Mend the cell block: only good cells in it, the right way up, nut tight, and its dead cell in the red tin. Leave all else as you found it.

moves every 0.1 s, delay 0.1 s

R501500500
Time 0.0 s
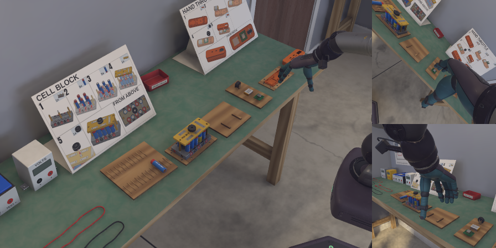C542 R608759599500600500410500544096t515488623i521606624m504606625r487607622l472604602e649664515

hold
Ri501500500r500489501l500498501
Ri502500500m501500500r500458494l502476507
Rm502500500r502436467l506446496
Rm502500500r503448447l507438468
Ri501500500r502475456l504461454
Rl502488462
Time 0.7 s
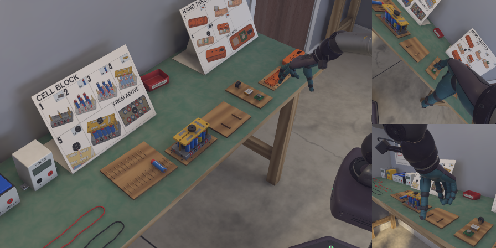C542 R608759599500600500410500544096t515488623i523606624m506606625r489543592l477551599e649664515

hold
Rr500501495l501500494
R500499499r500500498l500500498
Rr500500498l500500499e503504497
R500498500r500500498e505510495
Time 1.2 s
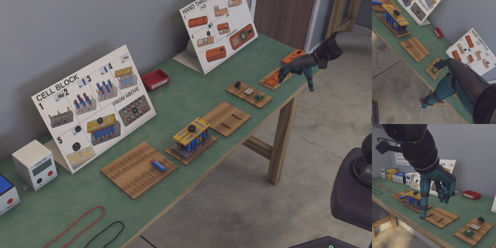C542 R608759599500600500410500544096t515488623i524605624m506606625r490540568l479539560e650665515

Rr500500498e507515493
Rr500501499e508519492
R501499500r500501499e509520492
Re509521492
R501500499e508520493
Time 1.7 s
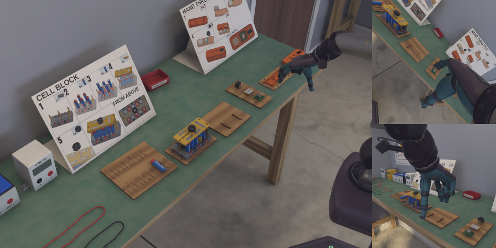C542 R608759599500600500410500544096t515488623i524605624m506606625r490540567l479539560e652671512

Re506518494
hold
R500500500e502508498
hold
hold
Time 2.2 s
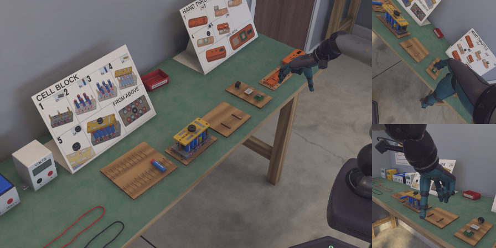C542 R608759599500600500410500544096t515488623i524605624m506606625r490540566l479539560e655677510

hold
hold
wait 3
Re496500499
hold
Re493500498
